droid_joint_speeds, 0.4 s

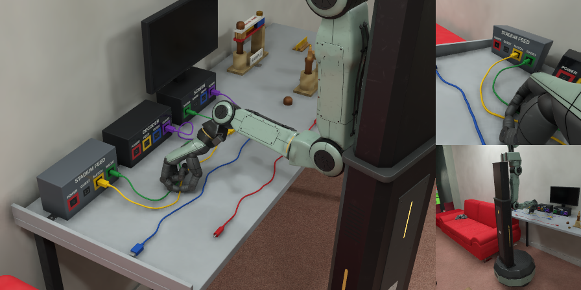R joints -5 -11 103 38 -72 -30, 409 187 -2, -24 31 -92, 80 60 0, 0, tips 22 46 129, 25 62 131, 8 53 79, -13 50 70. Torso joints 720. Base. Camera -642 1056 1073, 60 -58 -56, -70 -72 0

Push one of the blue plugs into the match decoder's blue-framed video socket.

[-0.54, -0.10, 0.09, -0.28, 0.43, 0.64, 1.00, 0.000, 0.000, 0.000, 0.000, 0.000, 0.000, 0.000, 0.000, -0.003, 0.000, 0.004, -0.003, 0.000, 0.000, 0.000, 0.000]
